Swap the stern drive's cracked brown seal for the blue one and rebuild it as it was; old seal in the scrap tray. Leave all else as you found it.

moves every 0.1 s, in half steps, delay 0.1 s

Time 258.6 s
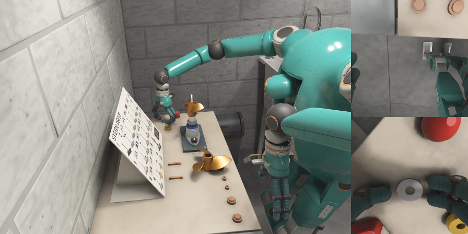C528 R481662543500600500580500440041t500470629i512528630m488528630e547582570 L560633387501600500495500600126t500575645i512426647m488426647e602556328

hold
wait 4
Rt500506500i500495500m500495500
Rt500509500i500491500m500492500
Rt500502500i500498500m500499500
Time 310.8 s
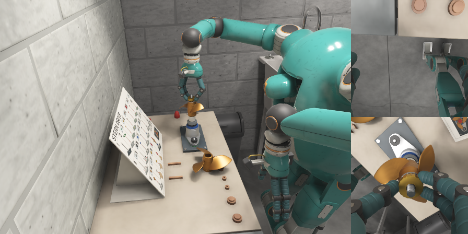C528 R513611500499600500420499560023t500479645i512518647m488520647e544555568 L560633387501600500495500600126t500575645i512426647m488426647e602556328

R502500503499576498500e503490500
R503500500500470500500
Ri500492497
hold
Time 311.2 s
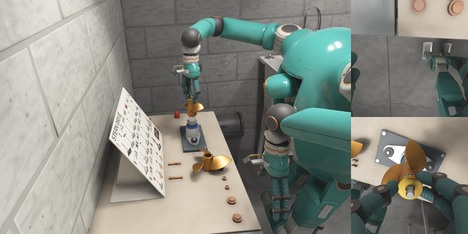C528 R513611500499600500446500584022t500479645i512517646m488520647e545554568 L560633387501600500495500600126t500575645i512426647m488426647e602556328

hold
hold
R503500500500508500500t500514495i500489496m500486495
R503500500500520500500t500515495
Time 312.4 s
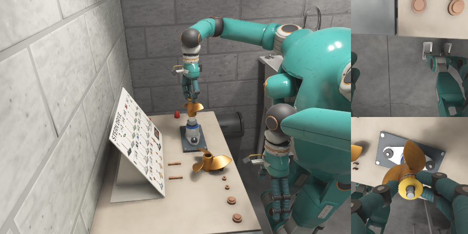C528 R513611500499600500461499592022t500479645i512517646m488520647e544554568 L560633387501600500495500600126t500575645i512426647m488426647e602556328

hold
hold
hold
Rt500511496i500494498m500488496
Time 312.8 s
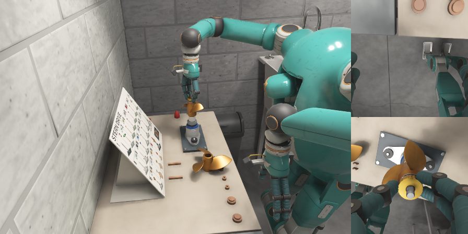C528 R513611500499600500461499592022t500479645i512517646m488520647e544554568 L560633387501600500495500600126t500575645i512426647m488426647e602556328

R503498500t500504499i500497500m500495499
R506498501t500499500i500501500m500501500
Rt500498500i500502500m500502500
Rt500497500i500503500m500503500
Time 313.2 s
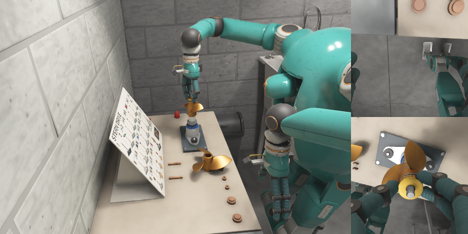C528 R513611500499600500461499592024t500478645i512518647m488521647e544554568 L560633387501600500495500600126t500575645i512426647m488426647e602556328

Rt500496500i500503500m500503500
Rt500493500i500509500m500507500
Rt500495500i500510499m500505499
hold
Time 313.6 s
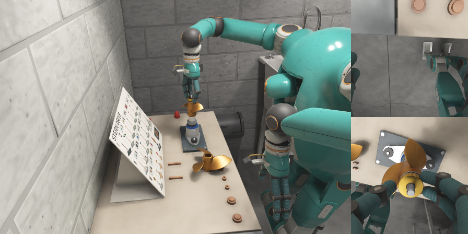C528 R513611500499600500461499592034t500473645i512523647m488525647e545554568 L560633387501600500495500600126t500575645i512426647m488426647e602556328

Rt500499500i500503500
R500498500
R500484500500492500500
R500466500500480500500i500499500
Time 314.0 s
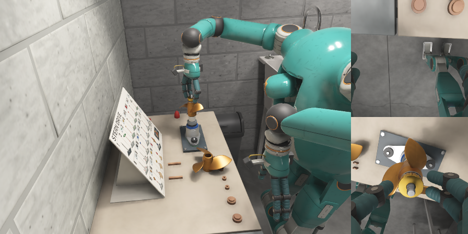C528 R513611500499600500461499592042t500470645i512530646m488529646e544554568 L560633387501600500495500600126t500575645i512426647m488426647e602556328

R498448507500468500500
R495440516500456500500
R486460548500446500500
R474486582500440500500
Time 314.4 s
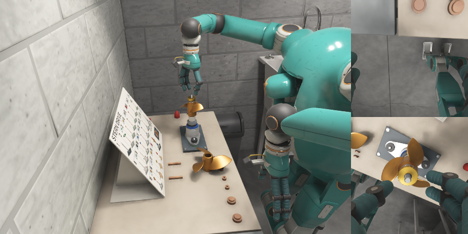C528 R513602501499600500446500584042t500470645i512529646m488529646e546550569 L560633387501600500495500600126t500575645i512426647m488426647e602556328

R470504603502438499500
R468506607503438500500
R466512605503436500500
R468518601501432502500e536504538
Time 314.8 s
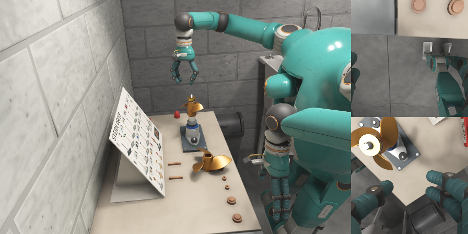C528 R507600521500600500412500548042t500470645i512529646m488529646e553552579 L560633387501600500495500600126t500575645i512426647m488426647e602556328

R471532592501430502500e531508532
R474544582503428500500e526516525
R479558568503428500500e518522517
R484572555503428500500e512526513
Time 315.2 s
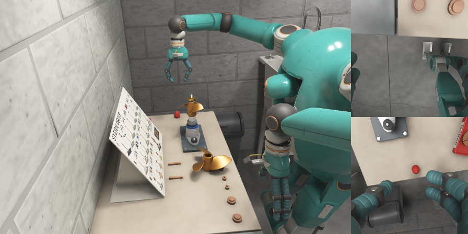C528 R500606541500600499400500500042t500470645i512529646m488529646e560554586 L560633387500600500495500600126t500575645i512426647m488426647e602556328

R487588540503428500500
R490596530501428502500
R493600518501430502500
R497598510501436502500
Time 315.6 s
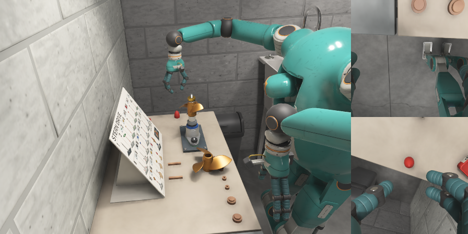C528 R498624551500600500414500449042t500470645i512529646m488529646e562561588 L560633387501600500495500600126t500575645i512426647m488426647e602556328

R498582504502450499500
R498560501500464500500
R499532498501480502500
hold
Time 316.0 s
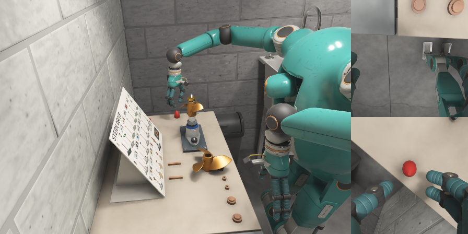C528 R497642552501600500439500421042t500470645i512529646m488529646e561569587 L560633387501600500495500600126t500575645i512426647m488426647e602556328

R502500499
hold
hold
R500512503
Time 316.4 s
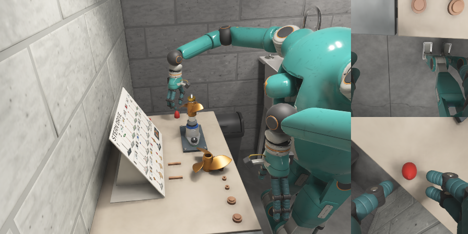C528 R497643552500600501441501419042t500470645i512529646m488529646e561570587 L560633387501600500495500600126t500575645i512426647m488426647e602556328

R501528504
R502546503497502500500
R502554503e498518497
R501550502
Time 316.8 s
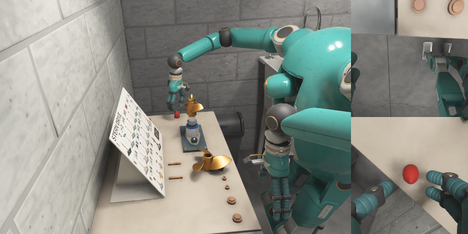C528 R498648552500600500441500419042t500470645i512529646m488529646e561572587 L560633387501600500495500600126t500575645i512426647m488426647e602556328

R500538500
R500522500
hold
hold
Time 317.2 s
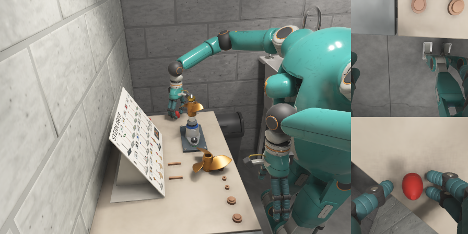C528 R498657553500600499441500420042t500470645i512529646m488529646e560575586 L560633387501600500495500600126t500575645i512426647m488426647e602556328

Rt500503500i500498500m500498500
Rt500505500i500495500m500496500
Rt500505500m500496500
Rt500505500i500495500m500496500
Rt500505500i500495500m500496500
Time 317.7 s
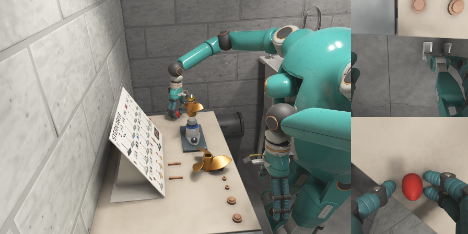C528 R498657553500600499441500420034t500474645i512526646m488526646e560575586 L560633387501600500495500600126t500575645i512426647m488426647e602556328

Rt500505500i500495500m500496500
Rt500505500i500495500m500496500
Rt500505500i500495500m500496500
Rt500505500i500495500m500496500
